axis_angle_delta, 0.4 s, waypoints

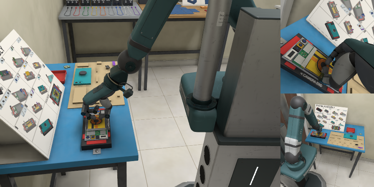R 7 496 33, 0 0 -100, -7 100 0, 2, tips 18 32 107, 19 55 109, 6 44 74. Base. Camera -643 368 542, 85 -2 -53, -1 -100 3

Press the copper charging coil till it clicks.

position: 0.0 0.0 -0.6; rotation: 0.16 -0.80 -0.57 0.1; gripper: 0.0; thumb: 0.0 0.6 0.0; index: 0.1 -0.4 -0.1; middle: 0.0 0.0 0.0
base: 0.0 0.0 0.0
